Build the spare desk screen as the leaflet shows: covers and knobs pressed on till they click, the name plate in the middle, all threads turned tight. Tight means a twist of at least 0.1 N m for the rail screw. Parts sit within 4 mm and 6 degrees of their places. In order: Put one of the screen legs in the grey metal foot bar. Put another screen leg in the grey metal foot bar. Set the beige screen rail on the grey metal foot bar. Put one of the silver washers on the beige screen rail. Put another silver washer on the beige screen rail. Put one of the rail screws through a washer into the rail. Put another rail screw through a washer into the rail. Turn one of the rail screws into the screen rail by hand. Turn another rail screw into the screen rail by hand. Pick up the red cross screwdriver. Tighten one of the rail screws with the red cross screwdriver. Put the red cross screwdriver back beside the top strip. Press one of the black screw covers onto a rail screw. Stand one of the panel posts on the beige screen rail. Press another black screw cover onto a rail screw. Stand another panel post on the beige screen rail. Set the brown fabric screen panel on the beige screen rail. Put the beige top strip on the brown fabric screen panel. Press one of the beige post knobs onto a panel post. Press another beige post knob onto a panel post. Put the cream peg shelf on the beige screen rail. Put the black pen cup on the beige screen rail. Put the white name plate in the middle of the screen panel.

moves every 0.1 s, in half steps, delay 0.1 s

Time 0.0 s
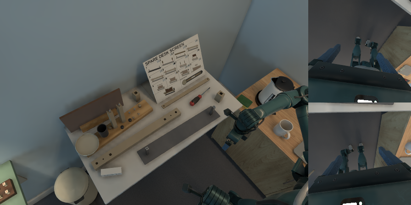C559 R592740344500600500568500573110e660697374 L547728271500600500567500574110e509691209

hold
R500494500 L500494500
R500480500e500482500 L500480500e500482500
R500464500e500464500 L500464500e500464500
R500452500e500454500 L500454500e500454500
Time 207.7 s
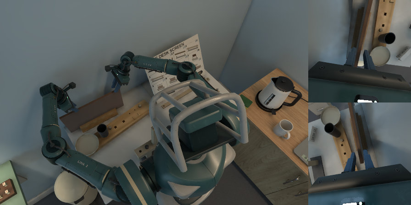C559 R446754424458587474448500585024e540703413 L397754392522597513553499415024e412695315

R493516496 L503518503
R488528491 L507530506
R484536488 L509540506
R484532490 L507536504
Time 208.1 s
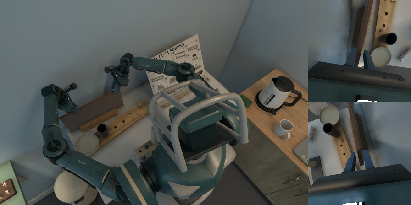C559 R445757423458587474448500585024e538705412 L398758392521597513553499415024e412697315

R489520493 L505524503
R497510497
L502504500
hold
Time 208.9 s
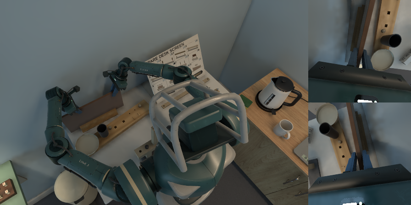C559 R442762422458587474448500585014e536707410 L399763393521597513553499415012e413700316

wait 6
R502500502
hold
hold
R502486502 L498486500
R502470502 L498472500
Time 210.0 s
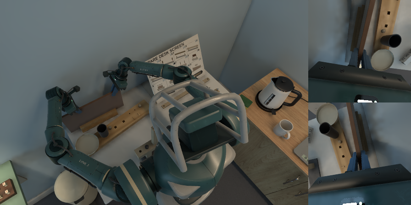C559 R442762422458587474447500585012e536707410 L399763393522597513554499416012e413699316

R502456500 L498456498
R502448498 L501448496
R512440501 L511440498
R527436500 L526436496
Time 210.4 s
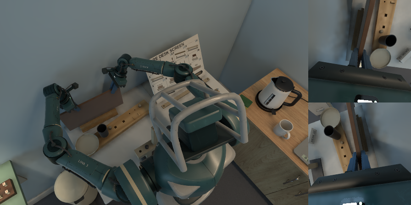C559 R443753422458587474448500585012e538702412 L399754393522597513553499416012e412695315

R550430497500500500500 L546430494
R569424493 L567424493500500500500
R577422493 L576422491
R579422493 L578422489
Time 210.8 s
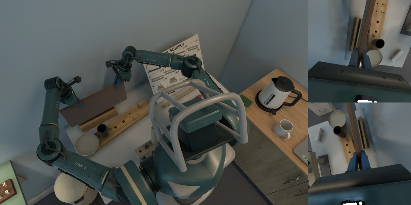C559 R452740421458587475448499585012e548696417 L409741392521597513554500416012e411689311

R579422493 L578422489
R579422493 L578422491
R581420494 L580420491500500500500
R582422492 L580422491e512456503
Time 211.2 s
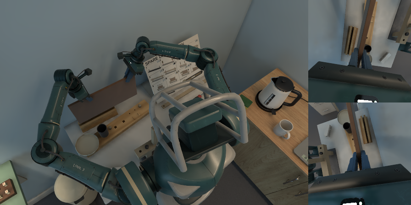C559 R471721419458587474447499585012e569687422 L427722390521597513554500416012e411679309

R579422493 L578422491e515456507
R579420493498498500500 L578422491e518456510
R579420493 L578422491
R580422491500500500500 L578422491500500498500
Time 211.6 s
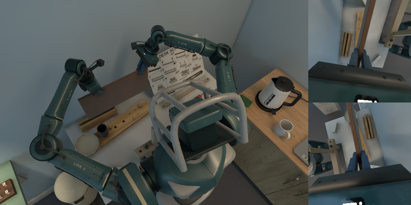C559 R487704417458587474447500585012e582681421 L444706389521597514555500416012e415670311

R580420491 L580422491
R579422493 L578422491
R576426492 L574426492
R567432495 L567432493
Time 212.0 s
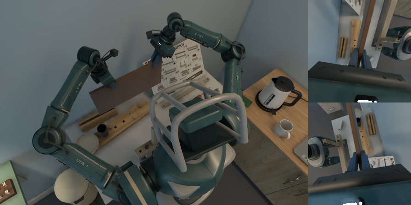C559 R502690415458587474447500585012e591677420 L459691387521597514555500416012e420663314

R552448495 L550448495
R533468497 L531466497500500500500
R515484499 L515484497
L504494499
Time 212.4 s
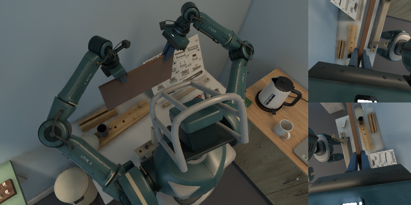C559 R514679414458587474447500585012e597674417 L470680386521597514555500416012e426656318

R500498500
R500498500500500500500
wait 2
B496496500
B488490500
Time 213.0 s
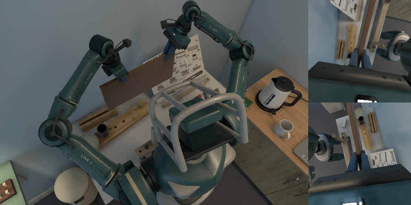C559 R514678414458587474447500585012e597674417 L471680386521597514555500416012e426656318

B479483500
B471478499
B465473499
L502496498 B461469500
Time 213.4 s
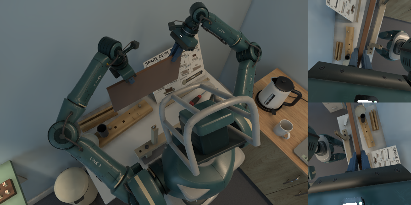C559 R526678410458587474447500585012e612674412 L483680383521597514555500416012e441656313

B459467500
B458466500
B458466499
B460468499
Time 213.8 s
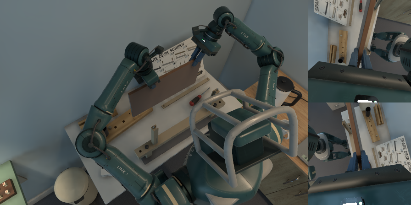C559 R546678404458587474447500585012e628674407 L502679377521597514555500416012e458655308

B465472500
B471477500
B477482500
B485488500
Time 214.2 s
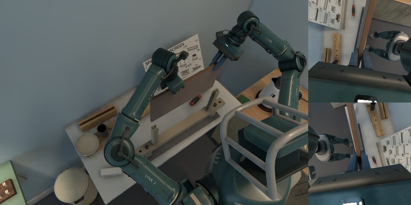C559 R567678398458587474447500585012e651674400 L523679370521597514555500416012e480655302

hold
hold
hold
hold
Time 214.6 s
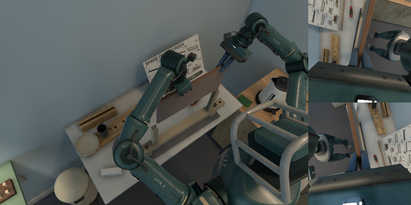C559 R569678397458587474447500585012e652674400 L526680369521597514555500416012e481655301

hold
hold
hold
L498500500
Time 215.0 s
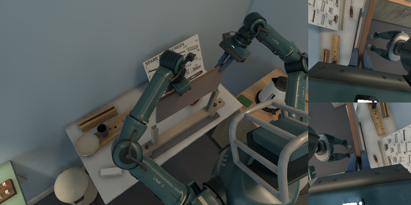C559 R569678397458587474447500585012e652674400 L526679369521597514555500416012e481655301

hold
hold
R500506500 L498506500
R498514500 L498512500
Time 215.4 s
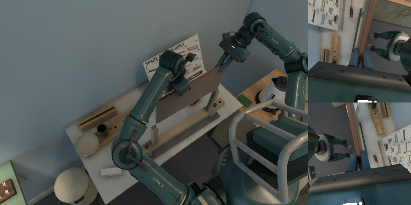C559 R569678397458587474447500585012e652674400 L526680369521597514555500416012e481655301

R496518501 L496516499
R498516502 L498514500
R498510500 L498508498500500500500
hold
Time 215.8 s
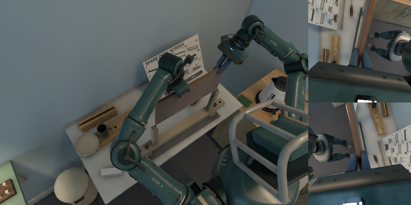C559 R569682397458587474447500585012e653676400 L525683369521597514555500416012e480657300

hold
hold
hold
R505508497 L505508497
R508516494 L508516494
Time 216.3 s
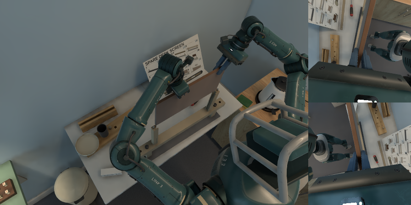C559 R569682397458587473446500584012e653676400 L525683369520597514555500417012e480657300

R505518495 L506516493
R500514498 L501514496
R500514500 L500512500
R500512500 L500510500
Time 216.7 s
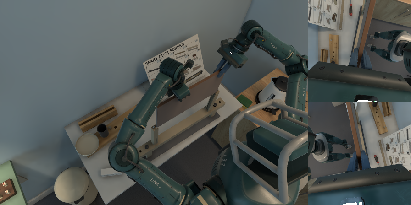C559 R569686396458587474446500584012e655678400 L526687368521597514555500416012e478659300

L500506500
hold
R500500500
hold
hold
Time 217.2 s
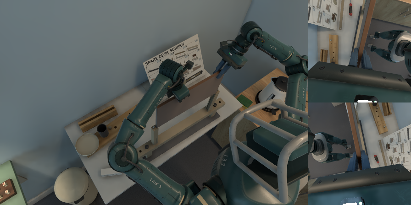C559 R569687396458587474447500585012e656678400 L526688368521597514555500416012e478659300

hold
R500514500 L500512500
R500532500 L500530500
R502554500 L500554500
R500570500 L500570500
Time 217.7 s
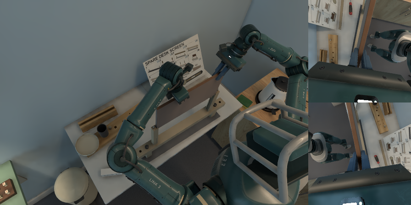C559 R569694396458587474447500585012e658681400 L526695368520597514555500416012e476662299

R500578500 L500578500
R500578500 L500578500
R500578500 L500578500
R500580500 L500578500
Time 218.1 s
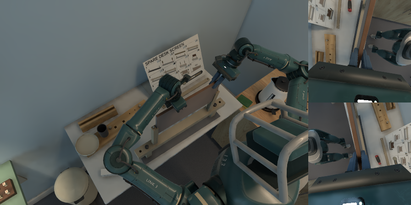C559 R569709396458587474447500585012e661687400 L526710368521597514555500416012e474668299

R500580500 L500578500
R500578500 L500576498
R500568500 L500568498
R502556500 L500556500
